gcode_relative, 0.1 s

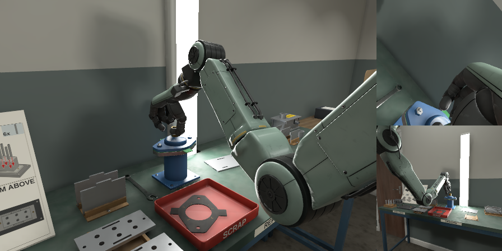R 728 130 168, 15 -8 -99, 84 53 9, 12, tips 22 35 128, 23 78 131, 8 52 89, -13 48 80. Base. Camera 54 292 396, 91 -30 -28, -32 -95 0

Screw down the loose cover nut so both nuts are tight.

G91 G1 X0.6 Y0.9 Z-1.0 A0.0 B0.0 C0.7 S11.3
M100 (index) 0.6 -1.2 0.0
